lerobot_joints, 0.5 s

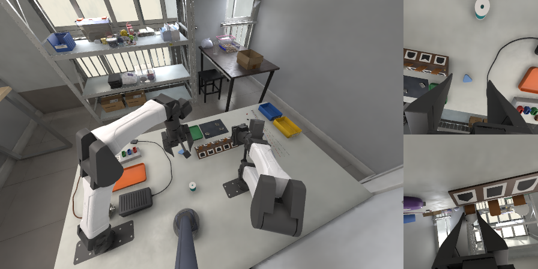R joints -31 -50 167 8 64 -17, 289 -365 49, 85 -1 -52, 1 100 1, 24. L joints 56 35 59 82 90 54, 259 -61 117, 3 -6 -100, 4 100 -6, 75. Camera -88 -28 641, 60 -23 -76, -36 -93 0
{"right_j1.pos": -31.4, "right_j2.pos": -49.7, "right_j3.pos": 166.8, "right_j4.pos": 8.2, "right_j5.pos": 63.9, "right_j6.pos": -16.8, "right_grip.pos": 32, "left_j1.pos": 55.9, "left_j2.pos": 35.1, "left_j3.pos": 59.3, "left_j4.pos": 81.8, "left_j5.pos": 89.5, "left_j6.pos": 53.9, "left_grip.pos": 100}

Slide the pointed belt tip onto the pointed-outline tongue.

{"right_j1.pos": -31.2, "right_j2.pos": -49.7, "right_j3.pos": 167.1, "right_j4.pos": 7.8, "right_j5.pos": 64.1, "right_j6.pos": -16.9, "right_grip.pos": 52, "left_j1.pos": 55.9, "left_j2.pos": 35.1, "left_j3.pos": 59.3, "left_j4.pos": 81.8, "left_j5.pos": 89.5, "left_j6.pos": 53.9, "left_grip.pos": 100}
